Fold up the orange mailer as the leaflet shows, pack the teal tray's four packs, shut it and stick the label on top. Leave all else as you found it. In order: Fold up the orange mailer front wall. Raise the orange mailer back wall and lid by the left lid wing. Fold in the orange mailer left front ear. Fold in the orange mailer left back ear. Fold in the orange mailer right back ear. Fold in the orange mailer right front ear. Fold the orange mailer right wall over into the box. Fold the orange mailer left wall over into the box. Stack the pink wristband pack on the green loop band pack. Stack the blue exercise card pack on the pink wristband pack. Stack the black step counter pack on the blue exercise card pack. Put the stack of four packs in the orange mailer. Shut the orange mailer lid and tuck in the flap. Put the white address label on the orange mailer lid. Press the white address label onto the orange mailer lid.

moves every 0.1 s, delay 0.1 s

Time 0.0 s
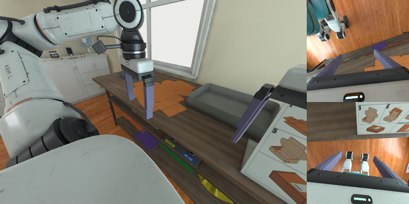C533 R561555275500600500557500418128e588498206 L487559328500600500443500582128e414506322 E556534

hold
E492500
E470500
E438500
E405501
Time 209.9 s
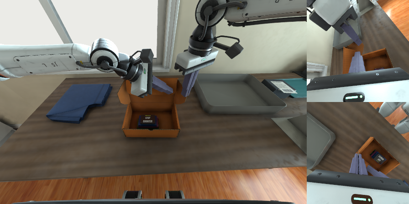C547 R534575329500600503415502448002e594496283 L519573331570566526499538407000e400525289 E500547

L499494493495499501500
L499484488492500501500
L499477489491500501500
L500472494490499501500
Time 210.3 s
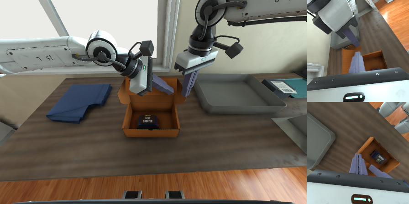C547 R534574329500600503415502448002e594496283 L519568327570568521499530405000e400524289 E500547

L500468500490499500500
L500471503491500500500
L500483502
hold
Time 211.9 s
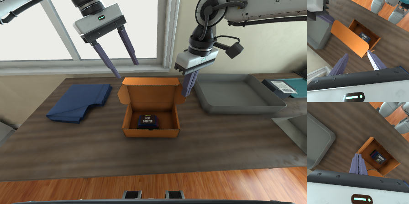C547 R534574329500600503415502447002e594496282 L474553339530595499429522433077e405514289 E500547

R500500501 L488547504502505505500
R500500500 L497545500501501502490e491516499
R504500493 L502527496499495501500
R509500485 L505508494498492500500
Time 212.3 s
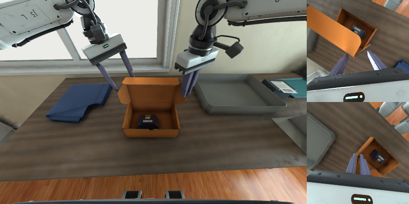C547 R534574329500600503415502447016e594496282 L470572339524597499424518437077e401520288 E500547

R512500482 L505499496499494500500
R512501484500497501491
R513501498501478504500
R512501514503457508484
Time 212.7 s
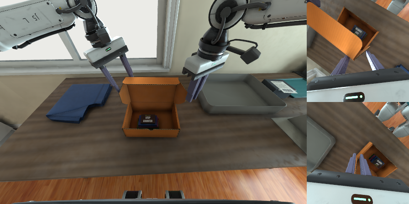C547 R539574322499600504418501442012e601496278 L471572338524597500429517432067e401521288 E500547

R499502524504449512500e518527504
R484502526504449515500e505526512 L500500500500500500495
R477501515503465511500 L500501499499497500500
R477502499501486505500 L502502498498494500489
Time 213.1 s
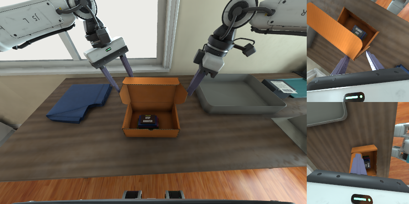C547 R537575332478597501476496403000e608507280 L471572338524597500429517431067e401521288 E500547

R479501491 L505502496497490500500
R483502491 L506503494497486500500
R490503491 L504505492498489500500
R496505489 L501507489
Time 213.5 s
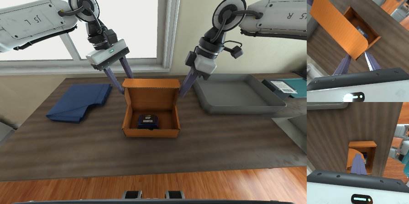C547 R529576328476597500482496402000e605508282 L473573336524597500442514420056e401520288 E500547

R499508488 L500508487
R500511487 L500509486500501500500
R500513486 L500511486500502500500
R500513486 L500512486499501500497
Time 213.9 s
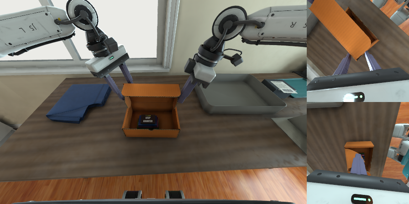C547 R528580323476597500482496402000e607509281 L473577331524597500442515420057e398522287 E500547

R500509491 L500509490
R500504497
hold
hold
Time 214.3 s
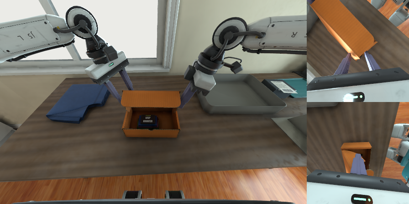C547 R528583320476597500482496402000e609510281 L473580327524597500442514420054e396523286 E500547

hold
hold
R500507495 L500507495500500500503
R500514491e502501499 L500513491500499500506
R500519490 L499518489500498500500
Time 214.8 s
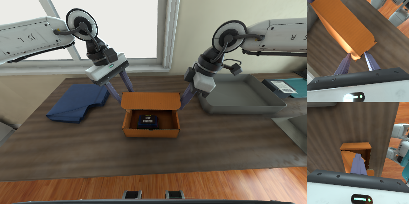C547 R528585319476597500482496402000e609510281 L473582326524597500442514420054e395524285 E500547

R500520491 L499518490499497500507
R500521492 L500519491498495500500
R502519494500499500540 L500518492498495500500
R511508497500500500540 L500511495499497500500
